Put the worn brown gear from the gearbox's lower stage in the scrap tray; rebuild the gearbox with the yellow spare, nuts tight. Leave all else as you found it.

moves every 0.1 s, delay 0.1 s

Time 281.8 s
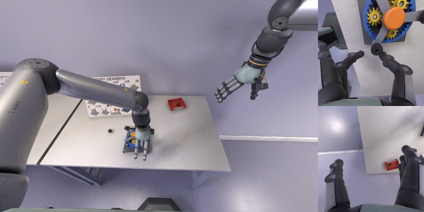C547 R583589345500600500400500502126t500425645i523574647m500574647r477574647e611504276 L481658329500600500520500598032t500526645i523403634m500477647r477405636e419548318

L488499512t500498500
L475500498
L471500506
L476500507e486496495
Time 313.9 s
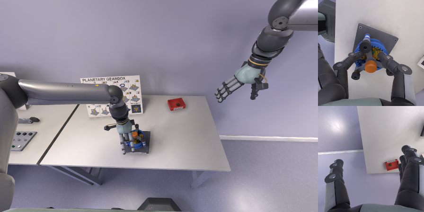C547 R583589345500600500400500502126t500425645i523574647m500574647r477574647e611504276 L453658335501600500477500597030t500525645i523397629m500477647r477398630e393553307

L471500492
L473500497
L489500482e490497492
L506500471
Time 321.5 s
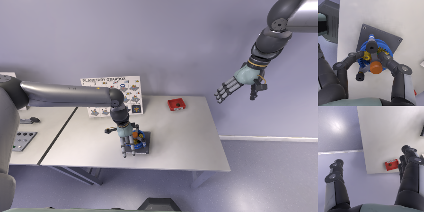C547 R583590345500600500400500502126t500425645i523574647m500574647r477574647e612504277 L453660336500600500478500597030t500525645i523397629m500477647r477398630e394554308

L479500490
L472500492m500501500
L473499497
L488500482m500505499
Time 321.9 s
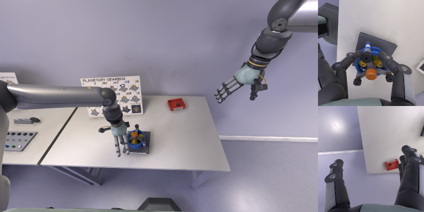C547 R583590345500600500400500502126t500425645i523574647m500574647r477574647e612504277 L445660334500600500478500597032t500525645i523397629m500475647r477398630e387554303

Re497500503 L506501471e497500498
L516499489m500501500
L521498508
L526499505
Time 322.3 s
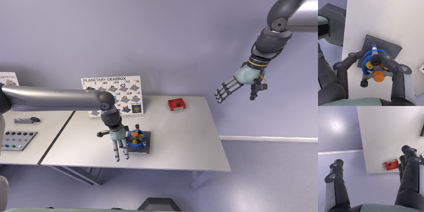C547 R583590346500600500400500502126t500425645i523574647m500574647r477574647e612504277 L450660329499600500477500597031t500526646i523397629m500477647r477398630e390554305

L527500495
L517500492t500496499
hold
hold
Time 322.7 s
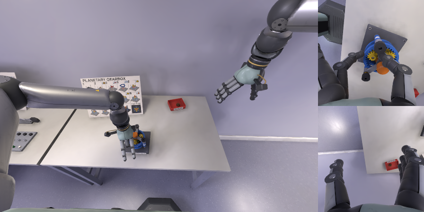C547 R583590345500600500400500502126t500425645i523574647m500574647r477574647e612504276 L457660328500600500478500597030t500525645i523397629m500477647r477398630e394555308

Lt500499500
L499500499
L499500500
L496499513
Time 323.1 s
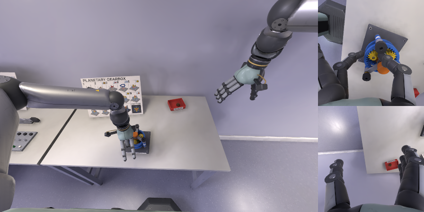C547 R583590345500600500400500502126t500425645i523574647m500574647r477574647e612504277 L457660328500600500478500598029t500524645i523397629m500477647r477398630e394555308

L492499531
L487499522
L482500495
L476500488e482496488
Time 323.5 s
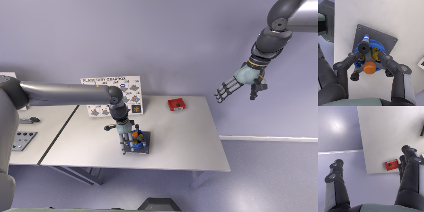C547 R583590345500600500400500502126t500425645i523574647m500574647r477574647e611504276 L453660335501600500478500597030t500524645i523397629m500476647r477398630e392555306

L467500496
L473500489
L494500472m500506499
L511500478
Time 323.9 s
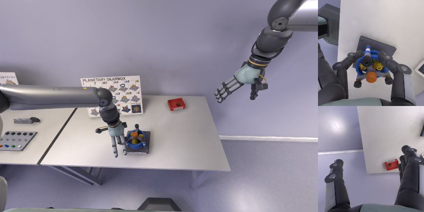C547 R583589346500600500400500502126t500425645i523574647m500574647r477574647e613504277 L446660329500600500478500597030t500524645i523397629m500477647r477398630e386554302

L519499503m500501500
L525499510
L528499499
L518499506t500498499
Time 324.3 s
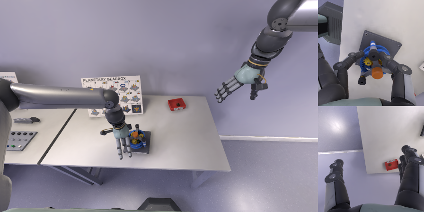C547 R583590345500600500400500502126t500425645i523574647m500574647r477574647e612504276 L454660329500600500477500597032t500527646i523397629m500478647r477398630e393555307

L501499525m500499500
L488499519e500497500
L481499495e487495492
L476499488
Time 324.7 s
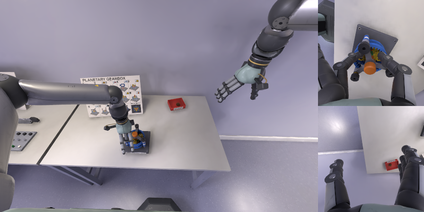C547 R583589345500600500400500502126t500425645i523574647m500574647r477574647e611504276 L452659335500600500478500597032t500524645i523397629m500475647r477398630e392553307

L469500497m500502499
L479500491m500505499
L497499472
L511500478502500498500
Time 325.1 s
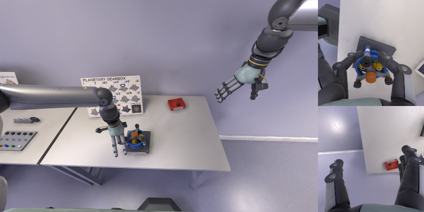C547 R583589346500600500400500502126t500425645i523574647m500574647r477574647e612504277 L446659329500600500478500597030t500524645i523397629m500477647r477398630e386553302

L517499505504500494500
L513499515503500494500m500499500
Lm500499500
L501499501
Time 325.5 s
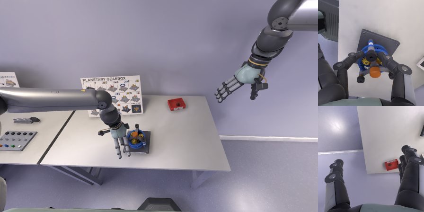C547 R583589346500600500400500502126t500425645i523574647m500574647r477574647e612504277 L450659331506600504477498597030t500524645i523397629m500477647r477398630e385555302

hold
hold
hold
Lt500498500m500503500
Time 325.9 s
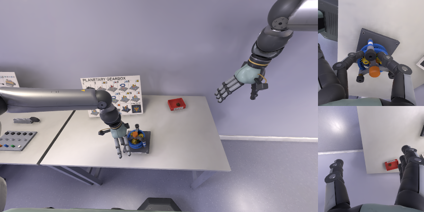C547 R583589345500600500400500502126t500425645i523574647m500574647r477574647e612504277 L450659331507600504478498597030t500524645i523397629m500477647r477398630e385555302

Lt500495500m500505500
Lm500505500
Lt500495500m500505500
Lt500495500m500501500
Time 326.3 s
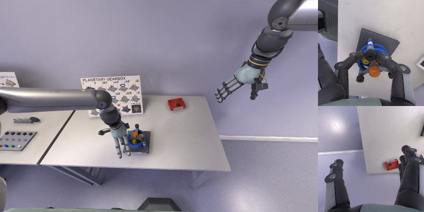C547 R583589346500600500400500502126t500425645i523574647m500574647r477574647e612504277 L450659331507600504478498597022t500520645i523397629m500480647r477398630e385555302

Lt500498500
Lt500493498i500502502m500512496
Lt500484493i500506505m500527488r500503503
Lt500476488m500538479r500506505
Lt500476488i500506505m500538479r500506505
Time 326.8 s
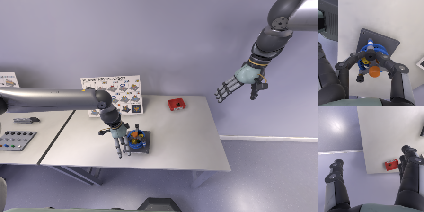C547 R583589345500600500400500502126t500425645i523574647m500574647r477574647e612504277 L450659331507600504478498597018t500518644i523401632m500482646r477400632e385555302

L500499499500506500500t500475488i500506505m500538479r500506505
L500499499502525501500i500506505r500506505
L500499499503543501500i500507505r500507505e504492503
L500499499503550502500i500507505
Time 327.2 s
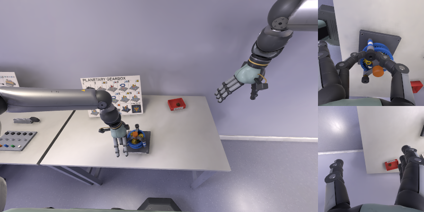C547 R583590345500600500400500502126t500425645i523574647m500574647r477574647e612504277 L450660331507600503512496599017t500518644i523407638m500483646r477407637e386553302

L500499499503547502500
L499499498503535501500i500504502m500537479r500504502
L499499498502523500500i500501501r500504503
L500499499500494500500i500501500r500505503
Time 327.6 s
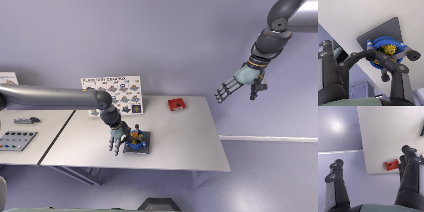C547 R583590345500600500400500502126t500425645i523574647m500574647r477574647e612504277 L450660331507600503560493580018t500518645i523413641m500483646r477413641e386552302

L500499499499486500500i500502501
Li500502501r500500499
Li500503502r500501500
Li500503502r500502501
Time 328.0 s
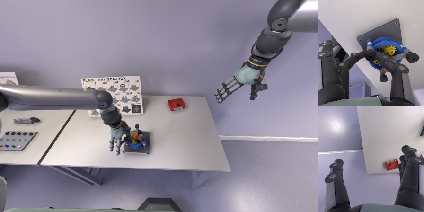C547 R583590345500600500400500502126t500425645i523574647m500574647r477574647e612504277 L450660332506600503550494587017t500518645i523415642m500483646r477415642e387552303

Lt500483493i500502501m500526489
Lt500496499i500499499m500507498r500500501
L499498499t500501500m500500501r500499499
Lm500499500
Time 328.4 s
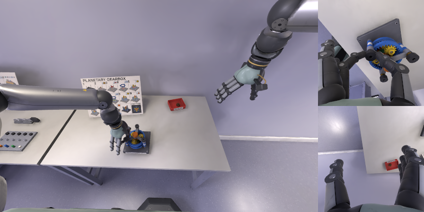C547 R583590345500600500400500502126t500425645i523574647m500574647r477574647e612504277 L450660332506600503550494586020t500520645i523416642m500482647r477415643e386552303

L500495499t500500499r500498498
L500487499t500500499m500500499r500497498
L500477498t500503499m500497499r500496498
L498466497t500507500i500493495m500493499r500491494
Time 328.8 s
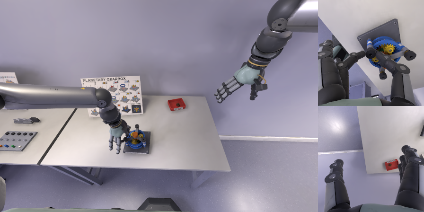C547 R583590345500600500400500502126t500425645i523574647m500574647r477574647e612504277 L450654331507600503550494586022t500520644i523415642m500481646r477419645e385550301

L493462493500501500500t500511500i500488492m500490500r500484489e492477490
L483469486500503500500t500512500i500487491m500488500r500486491e483482482
L472478479500505500500t500513500i500490492m500488500
L463486474499505500500t500513500i500493494m500488500r500489491
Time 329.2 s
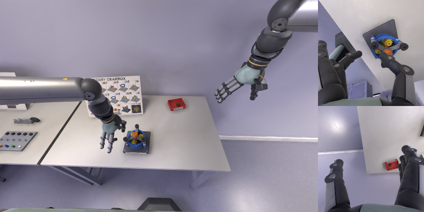C547 R583590345500600500400500502126t500425645i523574647m500574647r477574647e612504277 L443641326507600503554494584046t500532645i523402633m500468646r477406636e377543293

L460491471499506500500t500512500m500489500r500493494
L460492470500506500500r500494495
L459492470500506500500t500506500i500498499
L460492470499506500500
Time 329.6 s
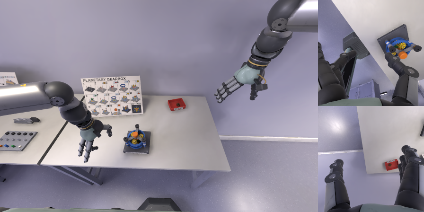C547 R583590346500600500400500502126t500425645i523574647m500574647r477574647e612504277 L426637314507600503561493579067t500543645i523398629m500458646r477398630e363546272

L465493473499506501500
L473494479500504501500
L482496486500503500500
L492498494
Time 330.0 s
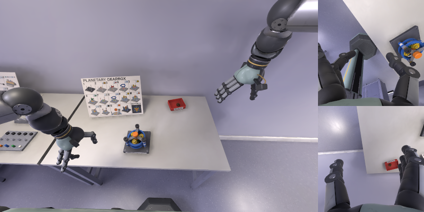C546 R583590346500600500400500502126t500425645i523574647m500574647r477574647e612504278 L413635306508600502566493575069t500545645i523397629m500458646r477397629e356551255

L498499498
hold
hold
hold
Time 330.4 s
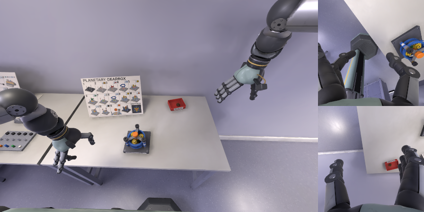C547 R583590346500600500400500502126t500425645i523574647m500574647r477574647e612504277 L412635305507600502566494574069t500545645i523397629m500458646r477397629e356551254

hold
hold
L501499499
hold
hold
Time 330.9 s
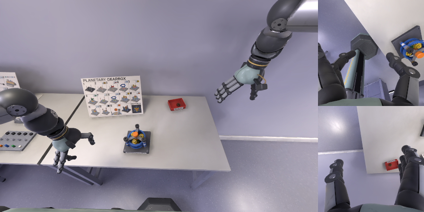C546 R583590346500600500400500502126t500425645i523574647m500574647r477574647e612504277 L413635305507600502566494574069t500545645i523397629m500458646r477397629e356551255

hold
hold
hold
hold
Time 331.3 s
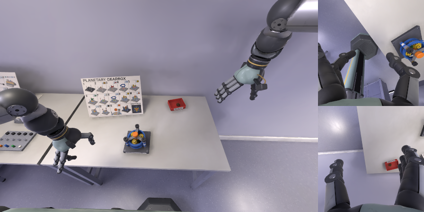C547 R583590346500600500400500502126t500425645i523574647m500574647r477574647e612504277 L413635305507600502566494574069t500545645i523397629m500458646r477397629e356551255

hold
hold
hold
hold
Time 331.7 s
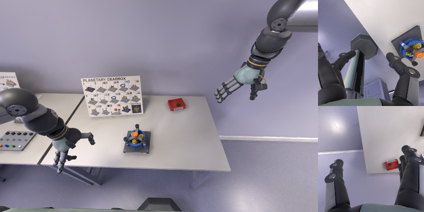C547 R583590346500600500400500502126t500425645i523574647m500574647r477574647e612504277 L413635305507600502566494574069t500545645i523397629m500458646r477397629e356551255

done
